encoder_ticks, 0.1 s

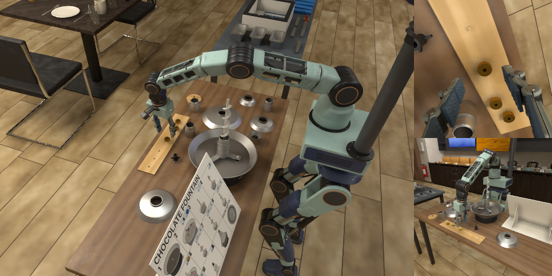R joints -20 73 -21 53 13 60 103, 672 77 791, -3 -16 -99, 99 -13 -1, 60. Torso joints 376. Base. Camera 166 1033 1777, 22 -69 -69, -94 -34 4
1824,2873,1809,2655,2201,2725,3214,60,376,0,0,2048

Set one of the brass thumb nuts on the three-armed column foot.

1835,2880,1813,2647,2204,2722,3206,60,376,0,0,2048
